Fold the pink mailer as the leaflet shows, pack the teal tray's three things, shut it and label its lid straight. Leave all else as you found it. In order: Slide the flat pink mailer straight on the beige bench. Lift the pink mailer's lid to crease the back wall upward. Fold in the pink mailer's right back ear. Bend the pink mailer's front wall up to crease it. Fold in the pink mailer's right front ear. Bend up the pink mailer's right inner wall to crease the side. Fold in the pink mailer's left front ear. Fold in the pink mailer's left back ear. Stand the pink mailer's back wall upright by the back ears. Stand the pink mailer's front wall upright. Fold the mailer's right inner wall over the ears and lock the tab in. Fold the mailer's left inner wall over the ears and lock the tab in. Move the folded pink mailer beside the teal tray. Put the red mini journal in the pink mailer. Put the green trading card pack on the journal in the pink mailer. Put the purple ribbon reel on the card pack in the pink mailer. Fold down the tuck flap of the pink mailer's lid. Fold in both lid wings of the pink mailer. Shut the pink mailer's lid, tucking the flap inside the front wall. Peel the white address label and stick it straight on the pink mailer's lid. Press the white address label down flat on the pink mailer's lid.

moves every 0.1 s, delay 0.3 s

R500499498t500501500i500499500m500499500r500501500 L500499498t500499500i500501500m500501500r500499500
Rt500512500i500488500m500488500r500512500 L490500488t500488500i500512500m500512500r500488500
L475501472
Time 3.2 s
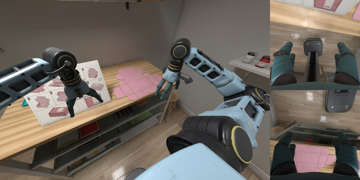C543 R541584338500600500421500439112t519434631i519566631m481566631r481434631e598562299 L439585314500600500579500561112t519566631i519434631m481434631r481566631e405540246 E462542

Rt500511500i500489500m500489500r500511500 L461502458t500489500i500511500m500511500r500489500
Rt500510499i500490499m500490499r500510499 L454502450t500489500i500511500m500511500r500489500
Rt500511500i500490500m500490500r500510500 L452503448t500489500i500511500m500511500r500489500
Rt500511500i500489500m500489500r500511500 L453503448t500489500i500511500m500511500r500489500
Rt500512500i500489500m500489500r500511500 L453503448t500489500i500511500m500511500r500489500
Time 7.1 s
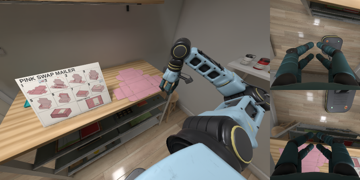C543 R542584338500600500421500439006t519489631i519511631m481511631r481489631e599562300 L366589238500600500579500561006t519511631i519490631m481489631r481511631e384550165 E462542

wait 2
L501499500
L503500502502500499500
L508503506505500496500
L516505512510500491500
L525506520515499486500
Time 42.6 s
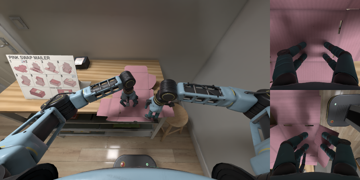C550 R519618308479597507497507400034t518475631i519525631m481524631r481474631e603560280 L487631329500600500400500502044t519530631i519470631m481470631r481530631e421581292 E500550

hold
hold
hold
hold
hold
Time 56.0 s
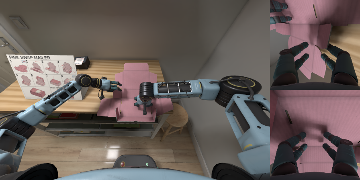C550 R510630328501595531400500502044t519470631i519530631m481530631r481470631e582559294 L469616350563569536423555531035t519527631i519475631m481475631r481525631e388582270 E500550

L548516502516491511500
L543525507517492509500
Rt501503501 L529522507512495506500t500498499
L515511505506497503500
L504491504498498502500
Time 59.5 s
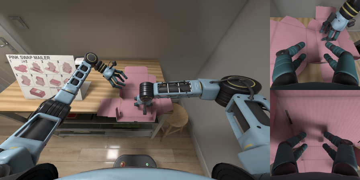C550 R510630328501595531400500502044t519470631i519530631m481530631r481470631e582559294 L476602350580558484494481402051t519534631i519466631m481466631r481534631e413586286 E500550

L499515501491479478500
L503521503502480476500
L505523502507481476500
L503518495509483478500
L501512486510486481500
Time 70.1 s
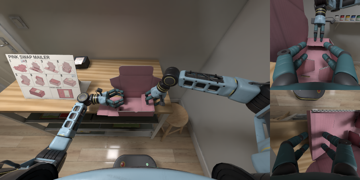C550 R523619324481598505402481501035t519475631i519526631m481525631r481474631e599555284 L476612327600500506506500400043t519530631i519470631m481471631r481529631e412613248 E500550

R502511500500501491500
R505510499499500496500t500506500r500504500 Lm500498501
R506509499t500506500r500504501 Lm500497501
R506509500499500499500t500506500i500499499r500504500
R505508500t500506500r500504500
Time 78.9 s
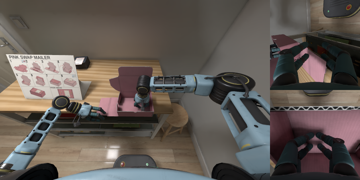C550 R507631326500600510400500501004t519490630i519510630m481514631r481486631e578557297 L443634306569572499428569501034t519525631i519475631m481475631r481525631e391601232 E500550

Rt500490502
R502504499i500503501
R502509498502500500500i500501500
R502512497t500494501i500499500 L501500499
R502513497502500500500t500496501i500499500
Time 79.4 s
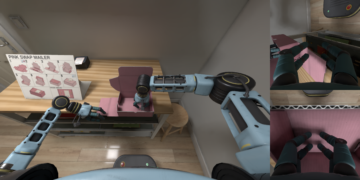C550 R507630325500600509400500501020t519483633i519520632m481514631r481486631e578557296 L443633306569572499428569501034t519525631i519475631m481475631r481525631e391601232 E500550

Rt500497501i500498500
Rt500498501i500497500
Rt500499501i500496500 L501499500
Rt500500501i500495500
Rt500502501
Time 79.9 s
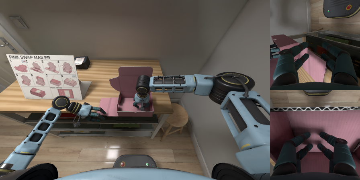C550 R507630326500599510400500502022t518481632i519519632m481514631r481486631e577557297 L443634306569572499428569501034t519525631i519475631m481475631r481525631e391601232 E500550

Ri500494500
Rt501503500i500493499
Rt501504500i500492499
Rt501505500i500491499
Rt501506500i500490499
Rt501507499i500489498
Rt501507499i500488498
Rt501508499
Rt501507499i500492498 L501499500
Rt501506499i500496499 L500486500
Ri500499499 L500469500500501500500
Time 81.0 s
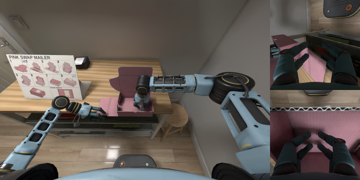C550 R507630326501599510400501501015t518483632i519514631m481514631r481486631e577557297 L443633306569572499428569501034t519525631i519475631m481475631r481526631e391601232 E500550

Ri500502500 L501461508500501501500
Ri500503500 L505464519500501502500
Ri500504501 L508469529
Rt501504501i500505501 L509472534500500502500
Ri500506502 L512473532500500503500
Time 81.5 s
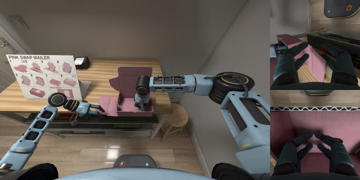C550 R508631326502599510400502501005t518486630i519508630m481514631r481486631e576557297 L443624307569573499427569502034t519525631i519475631m481475631r481526631e388599237 E500550

Ri500506502 L516474527501500504500
Ri500506502 L519475523501500505500
L521475521501499506500r500498499
Rt502504501i500506502 L524477515500499506500
Ri500507502 L529479508500500506500
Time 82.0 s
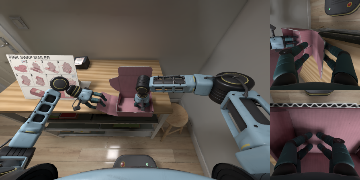C550 R508631326502599510400502501009t518486631i519511630m481514631r481486631e577557297 L449613320565576498424565502035t519526631i519475631m481475631r481527631e391597254 E500550

Rt502503501 L533480503500500505500t500499500r500498500
Rt501503500 L534481500501500505500e511491526
R498512497 L535485500501500504500t500498500e510490524
Ri500505501 L536491499501500504500
L538495499500500503500
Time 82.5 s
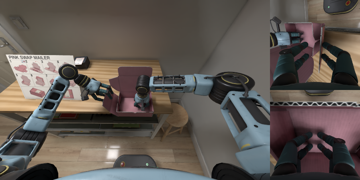C550 R508630326502599510400502500011t519486632i519514631m481514631r481486631e576557297 L459604324558581498419558502035t519526631i519475631m481475631r481526631e396595265 E500550

Rt501502500i500506502 L537496499500500502500
L514493499500500498500t500500501
L481489500500500493500
L453485500500500489500
L439484501500500487500
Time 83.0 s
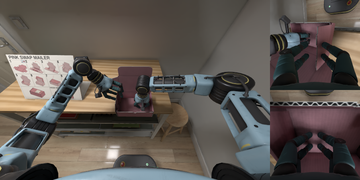C550 R507631325502599510400502501012t519486631i519514630m481514631r481486631e576557296 L475600324553585499415553502034t519525631i519475631m481475631r481525631e403592275 E500550

L438492501500500487500t500500499r500501500
L443503502500500488500
Ri500506503 L447513502500500489500r500501500
L449518502500500489500
Rt501502500 L449520502499500490500
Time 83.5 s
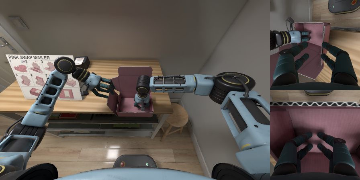C550 R508631325501599510400501501012t519486631i519514630m481514631r481486631e577557296 L457595324566575499425566502034t519525631i519475631m481475631r481525631e392591264 E500550

Ri500507503 L450521503500500490500
L459532502502500491500
Ri500508503 L472547501505501492500
L490556500505500495500
Ri500509503 L505554500503500498500
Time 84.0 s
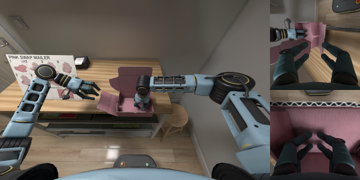C550 R507631326501599510400501501012t519485631i519513631m481514631r481486631e577557296 L436602326577564499436577502034t519525631i519475631m481475631r481526631e387593254 E500550

L521532499501500502500
L535504499500500506500
Ri500510503 L546480499500499511500
L553466499501499515500
Rt501504501 L549467499501499516500
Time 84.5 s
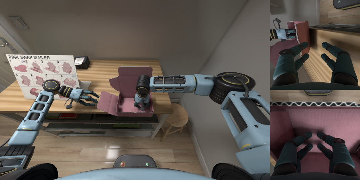C550 R507631326501599510400501501012t519485631i519513631m481514631r481486631e577557296 L436620326580560501440580506034t519525631i519475631m481475631r481526631e391598250 E500550

Ri500511504 L541475499501499515500m500499500
L533484499500499514500
L529489499500499513500
L531492499500499515500
L536495499501499519500
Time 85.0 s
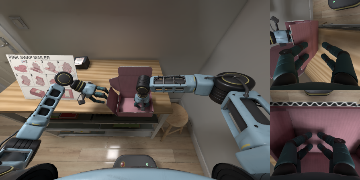C550 R507630326501599510400501501012t519486631i519514631m481514631r481486631e577557297 L455609325566575503425566505034t519525631i519475631m481475631r481526631e393596259 E500550

Rt501502500 L537501499501499520500
Ri500511503 L534507499501499518500
L520514499
Rt500502499 L503519499500500502500i500496501
L496519499500500497500i500495501
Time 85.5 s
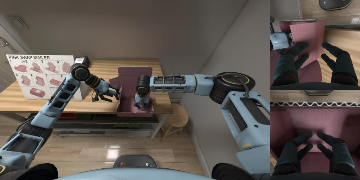C550 R507630326501599510400501501012t519486632i519514631m481514631r481486631e577557297 L469608325544589504410544504032t519525631i519477631m481475631r481526631e401593272 E500550

L499517499
Ri500512503 L504514500500500502500
L506513500500499510500
L505512500500499516500
Ri500513504 L504512500501499519500
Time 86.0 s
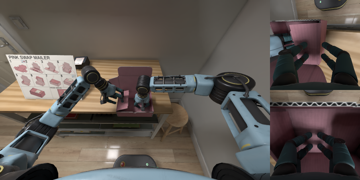C550 R507631326501599510400501501012t518485631i519513631m481514631r481486631e577557296 L471614325541591504409541504037t519525631i519472631m481475631r481526631e402595271 E500550

Rt501503501 L504512500501499519500i500501500e513490519
L503513500501499518500e510486520
L503513500500499518500e509483521
L502513500500499518500i500500501m500502500e511482521
Rt501502501 L500513501500499514500m500505500e507485516
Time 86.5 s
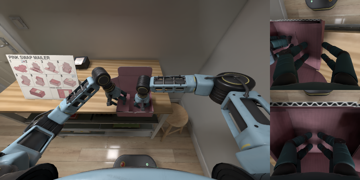C550 R507631326501599510400501501012t518486631i519514630m481514631r481486631e577557296 L473619325522597505403522503036t519525631i519473631m481474631r481526631e406593277 E500550

L497511501500500508500t500499500i500501500m500501500r500498500e501489509
Rt501501501 L495510500499500503500t500494499i500509498m500507499r500491498e496492504
Ri500512504 L493509500m500507498r500490498e493493501
L493508500t500494499i500509498
L494508500i500507498m500506498r500493498
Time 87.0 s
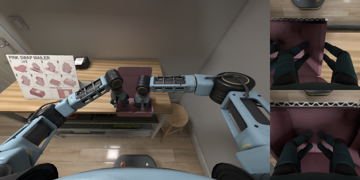C550 R507631326501599510400501501012t519487631i519515631m481514631r481486631e577557296 L473624325500600505400500502036t519526631i519473631m481477631r481526631e409587284 E500550

Rt501500500 L495507500499500499500t500495499i500509498m500508498r500492498
L495507500t500494499i500510498m500509498r500491498
L495504500499500500500i500510498m500510498r500491498
Ri500513504 L496502500t500495498i500512496m500511497r500490497
L496501500t500495498i500514495m500513496r500489496
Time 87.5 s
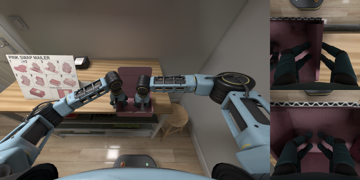C550 R507631326501599510400500501012t519486631i519514631m481514631r481486631e577557296 L472627325500600504400500502021t519518630i519481630m481482629r481517629e407585284 E500550

Rt500500501 Lt500494498i500515495m500514495r500488496
Lt500493498i500515495m500515495r500487495
Ri500514504 Lt500493497i500516494m500516494r500486494
Lt500492497i500517494m500517494r500485494
Rt500499501 Lt500491497i500518493m500518493r500483493
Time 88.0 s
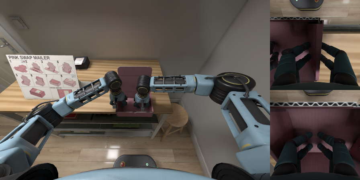C550 R507631326500599510400500501011t519486631i519514631m481514631r481486631e577557296 L471626325500600504400500502018t519516630i519482630m481483629r481516629e407585284 E500550

Lt500491496i500520492m500519492r500482492
Lt500490496m500520492r500481492
Lt500489496i500522491m500522491r500480491
Ri500515504 Lt500489495i500523490m500523490r500479490
Lt500488495i500524489m500524489r500478490
Lt500487494i500524488r500477488
Lt500486494i500525488m500525488r500476488
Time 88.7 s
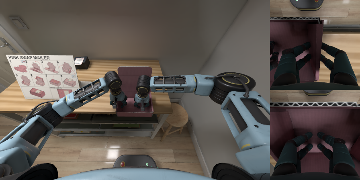C550 R507631325500599510400500501011t519486631i519514631m481514631r481486631e577557296 L471627325500600504400500502017t519516629i519483630m481484629r481516629e407585284 E500550

Rt500498501 L497501500i500526487m500526487r500475487
L498498500t500486494r500475487
Ri500516505 L500495500t500488494i500517491m500518490r500477487
Lt500487494i500518490m500519489r500476486
Ri500517505 L500495500i500519489m500520488r500475485
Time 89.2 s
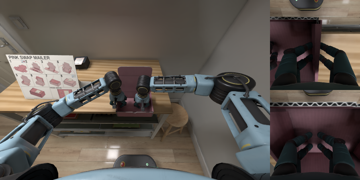C550 R507631325500599510400500501011t519486631i519513631m481514631r481486631e577557296 L471627325500600504400499502004t519512628i519492627m481492627r481512628e407585283 E500550

Lt500486493i500520488m500521487r500474484
Ri500518505 Li500521487m500522486r500473483
Rt499500502i500519505 Lt500485492i500522486m500523485
Li500523486m500524485r500471482
Lt500484491i500524485m500525484r500471481
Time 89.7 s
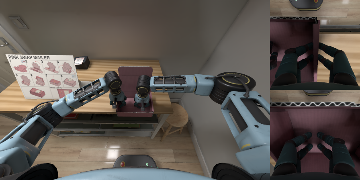C550 R507630325500600510400500501011t519485631i519513631m481514631r481486631e577557296 L471626325499600504400499502003t519511628i519491627m481492627r481511628e407585283 E500550

Ri500519505 L500500500t500483491i500525484m500526483r500470480
Ri500519504 Lt500483490i500526483m500527482r500469478
Rt500499501 Lt500482489i500526482m500527481r500468477
Ri500519504 Li500527482m500528481
hold
Lt500490495i500515492m500515491r500482490
Rt500499500 Lt500500501i500499500m500499500r500499500
Lt500502500i500498500m500498500r500502500
Lt500504500i500496500m500496500r500504500
Ri500520504 Lt500510501i500488502m500488502r500510501
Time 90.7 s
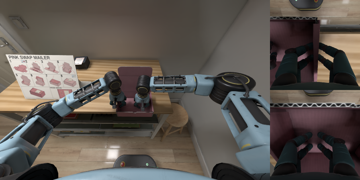C550 R507630325501600510400501501012t518486632i519514631m481514631r481486631e577557296 L471627325500600504400500502003t519511627i519492627m481492627r481511628e407585283 E500550

Lt500514502i500485503m500485503r500514502
Lt500511502r500512502
Li500491502m500491502r500507502
Lt500502501
hold
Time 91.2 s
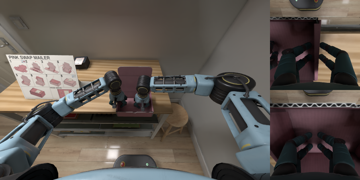C550 R507631325500599510400500501012t518486631i519514631m481514631r481486631e577557296 L471626325500600504400500502028t519524630i519479630m481479629r481523630e407585284 E500550

L499491500
L499475500e498485508
Rt501499502 L499462500i500499500e495473513
L497457500e492464515
Ri500520505 L490465500e487465509
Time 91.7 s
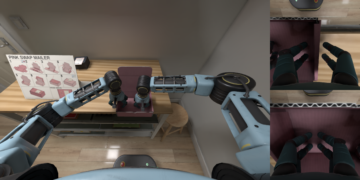C550 R507631325500599510400500501012t518486631i519514631m481514631r481486631e577557296 L471626325500600504400499502038t519528631i519473631m481473631r481527631e407585284 E500550

L480479501m500499500e479473499
L477493501
Rt501497501 L482503501
L491507500
L497508500
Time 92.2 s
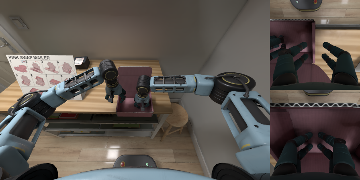C550 R507631325500600510400500501012t518487631i519515631m481514631r481486631e577557296 L467611325500600504400499502039t519528631i519472631m481473631r481527631e400572287 E500550

L499508500
L500508500
L499507500
hold
hold
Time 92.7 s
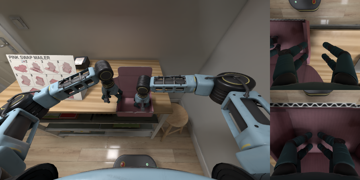C550 R507631325500599510400500501012t519486631i519514631m481514631r481486631e577557296 L464613325500600504400500502039t519528631i519472631m481472631r481527631e399572286 E500550

hold
hold
Ri500521504 Li500499501
R499508498 L504499500t500495500i500509501m500504500r500495500
R499502499 L514492499
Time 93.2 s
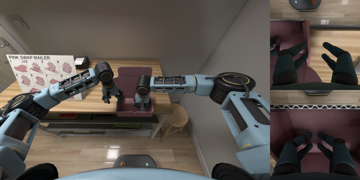C550 R507631325500599510400500501012t519486631i519514631m481514631r481486631e577557297 L464614325500600503400500502039t519528631i519473630m481472631r481527631e399572286 E500550

R499489494501501500500 L519491498t500495500i500504500r500495500
R499472487500501500500 L518498498t500495500i500504500m500504500r500495500
R503459484t499500500i500510502 L512509497t500496500m500504500r500495500
R508455486499500500500t499501499i500489498 L507517497t500497500m500504500
R512458491i500483497 L503522498t500500501i500501500m500501500r500499500
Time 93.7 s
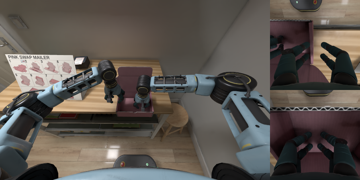C551 R507627323500600510400500501030t519484632i519530635m481514631r481486631e578556295 L469612324500600503400500502026t519522631i519479631m481476631r481522631e403572287 E500550

R514461494498500500500t500501499i500484496 L501524499t500496499i500507498m500505499r500494498
R520465496e519484491 L500521500t500495500i500505500m500503501r500495500
R530470496e526484486 L500514499t500494500m500504501
R539475495 Li500503501m500503501r500497501
R543477495 Lt500495500i500504500m500505500r500496500
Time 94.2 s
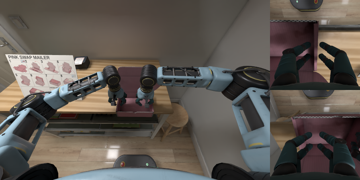C550 R512610319499600509400499501015t519485631i519517632m481514631r481486631e585549293 L471621324500600503400499502016t519517631i519485630m481482630r481516630e404576286 E500550

R547480496t500504500i500495500m500495500r500505500 Lt500495500i500505500m500506500r500495500
R552485497 L500501499t500494500i500505500r500495500
R556489498t500504500i500495500m500495500r500505500 Lt500500499i500500499m500505500r500499500
R559491498t500504500i500495500m500494500r500505500 Lt500496498i500506498m500505498r500495498
R549494499t500504500i500495500m500495500r500505500 Lt500485492i500523488m500522488r500478488
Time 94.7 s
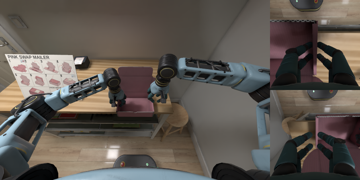C550 R527601318499600508400499501010t519487631i519513631m481513631r481488631e597545285 L471622324500600503400500502007t519511632i519488631m481487631r481512631e404576286 E500550

R531497499t500504500i500495500m500495500r500505500 Lt500474486i500537476m500535476r500465476
R513499499t500504500i500496500 Lt500471481i500541468m500540469r500459468
Rt500507497i500489495m500488494r500512494
Rt500517491i500474484m500472483r500527484 Lr500461469
Rt500512494i500481490m500479489r500520489
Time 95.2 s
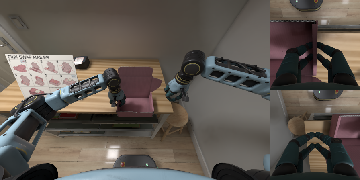C550 R547598318499600508400499501000t519493631i519507631m481507632r481493632e611546271 L471622324500600503400499502003t519509630i519490631m481490630r481509630e403576286 E500550

Rt500504498i500491496m500490495r500510495 Li500541468
Rt500501499i500496498m500495497r500505497
R500499498t500501499i500497498m500495497r500504497 L499499498
R500499497m500495497
Rt500502499r500505498e501496499 L498500498
R500499498r500505498
L499500499
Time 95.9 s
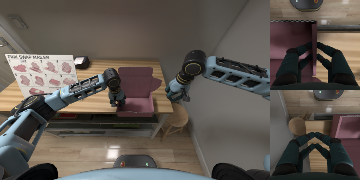C550 R547598318500600508400500501000t519493630i519506631m481506631r481493631e611546271 L471622324500600503400500502002t519508630i519490631m481490630r481509630e404576286 E500550

Rm500496498
hold
Rr500504498 L500498499
L500492499
L497485497500499500500
L483485487500494500500
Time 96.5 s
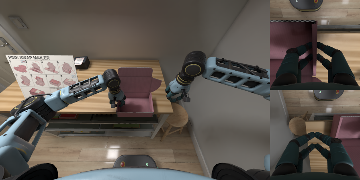C550 R547599317500600508400500501000t519493630i519506631m481506631r481493631e611545270 L470623324500600503400500502002t519508630i519490631m481490630r481509630e403576286 E500550

Rt500501499 L466488475500488500500
L454492466500484500500t500473483i500541467m500539469
L449494462500483500500
Rm500496498 L448494461500482500500
L448495461499482500500
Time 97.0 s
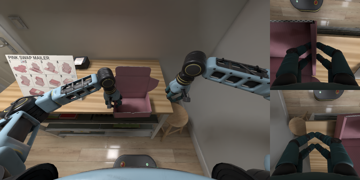C551 R547599317500600508400500501000t519493630i519506630m481506631r481493631e611545270 L462618317499600504400500492002t519508630i519490631m481490630r481508630e395574280 E500550

L449495461499482500500
L451495463499483500500
L466496473500488500500
L482497485
hold
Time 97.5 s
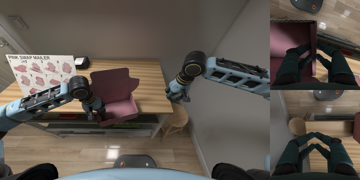C550 R547599317500600508400500501000t519493630i519506630m481506631r481493631e611545270 L440616302499600504406500467002t519508630i519490631m481490630r481508630e376566259 E500550

Rr500503498
hold
Rm500497498
Rt500502500 L500499498500500500500 B500501500
B500504500
